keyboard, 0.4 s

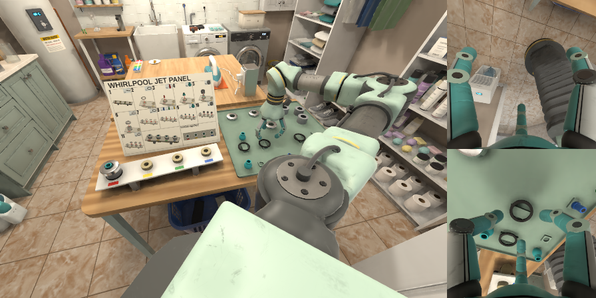R 186 479 574, 0 100 0, 11 0 -99, 66, tips 0 -41 146, 35 20 146, -36 20 147. L -441 296 76, 0 100 0, 51 0 86, 142, tips 0 82 147, 71 -41 147, -71 -41 147. Base. Head -59 45. Camera 557, 0 71 70, 100 0 0

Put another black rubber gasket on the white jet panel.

R> f25 x1
